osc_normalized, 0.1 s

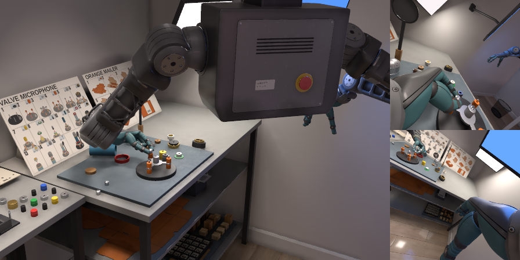R 330 -418 168, 0 0 -100, 86 50 1, 96, tips 15 -12 123, 21 106 124, 4 106 125, -13 107 122. L 465 218 80, -60 -63 -50, -71 70 -4, 3, tips 16 -34 124, 15 -61 126, 7 -44 66, -10 -42 59. Base. Camera -975 498 738, 89 -28 -37, -29 -96 3

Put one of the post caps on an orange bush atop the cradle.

[0.000, 0.000, 0.000, 0.000, 0.000, 0.000, -1.00, 0.000, 0.000, 0.000, 0.000, 0.000, 0.000, 0.000, 0.000, 0.000, 0.000, 0.000, 0.000, 0.000, 0.000, 0.000, 0.000, 0.000, 0.000, 0.84, 0.000, 0.012, 0.001, 0.000, -0.012, 0.001, 0.000, 0.000, 0.000, 0.000, 0.000, 0.000, 0.000, 0.000, 0.000]
